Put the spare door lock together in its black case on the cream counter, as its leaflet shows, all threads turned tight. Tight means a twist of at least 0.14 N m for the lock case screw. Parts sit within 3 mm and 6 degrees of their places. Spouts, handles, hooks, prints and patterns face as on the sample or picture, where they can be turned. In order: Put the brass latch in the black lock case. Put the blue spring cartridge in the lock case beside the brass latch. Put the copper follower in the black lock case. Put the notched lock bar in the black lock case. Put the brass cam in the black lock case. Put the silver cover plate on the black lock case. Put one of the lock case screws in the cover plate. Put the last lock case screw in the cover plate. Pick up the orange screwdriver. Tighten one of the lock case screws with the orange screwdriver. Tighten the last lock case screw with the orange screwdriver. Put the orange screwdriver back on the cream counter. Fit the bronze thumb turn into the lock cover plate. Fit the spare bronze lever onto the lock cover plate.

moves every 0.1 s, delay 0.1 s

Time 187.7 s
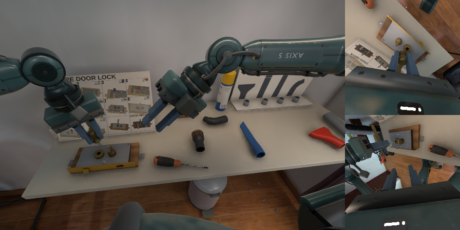C541 R486564315431571482569571516032e597523311 L443583320510600501413509452020e382530269 E486541

L494511498500530507500
L496512500500521505500
L499512500500511503500
L500508500500505501500
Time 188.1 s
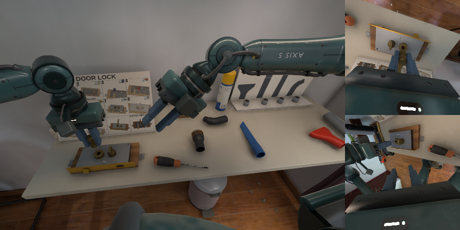C541 R486564315431571482569571516032e597523311 L441588319501600499401501486020e383532270 E486541

hold
hold
hold
L499505499
L498510498499500500500
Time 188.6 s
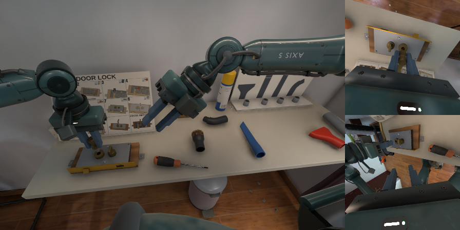C541 R486564315431571482569571516032e597523311 L441590319501600499401501489020e383533271 E486541

L499512498
L500511500
L500510500
L500510500e501501501
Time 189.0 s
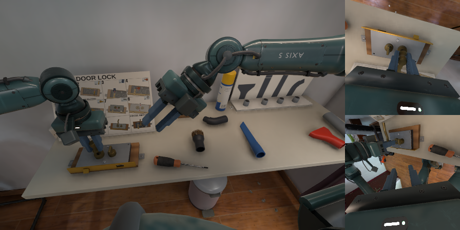C541 R486564315431571482569571516032e597523311 L441594319501600498401501489020e383535271 E486541

L500509500
L500510499
L500512499
L500513498
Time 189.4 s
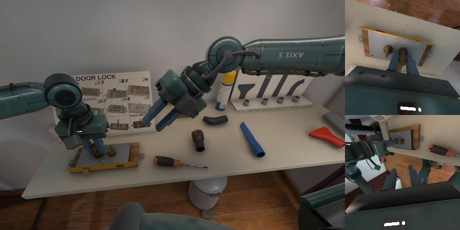C541 R486564315431571483569571516032e597523311 L441597319501600498401501489020e383535271 E486541

L500516498
L499520498
hold
hold
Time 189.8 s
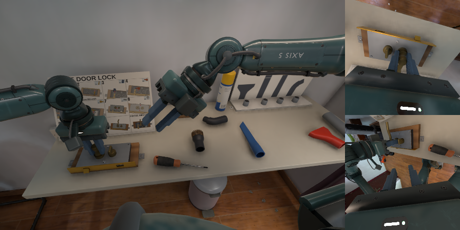C541 R486564315431571483569571517032e597523312 L441598319501600500401500489020e383536272 E486541

hold
L499522497
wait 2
L500517498
L500511498
L500506498
